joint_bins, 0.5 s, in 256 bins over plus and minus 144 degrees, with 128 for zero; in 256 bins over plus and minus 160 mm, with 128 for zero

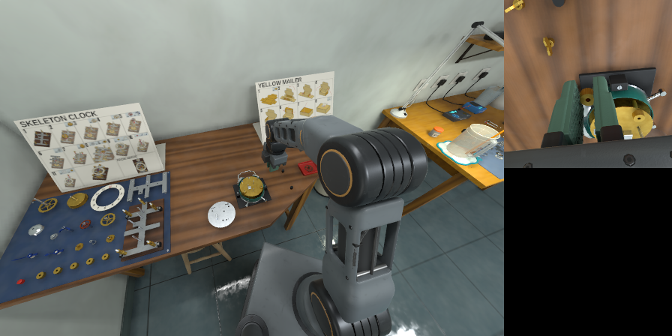R joints -31 24 102 0 54 -97, 450 234 100, 1 0 -100, -79 -62 0, 14. Torso joints 472. Base. Head 17 52. Camera 12 188 643, 59 18 -79, 29 -96 0

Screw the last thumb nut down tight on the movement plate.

119 128 127 128 129 84 0 128 128 128 128 128 128
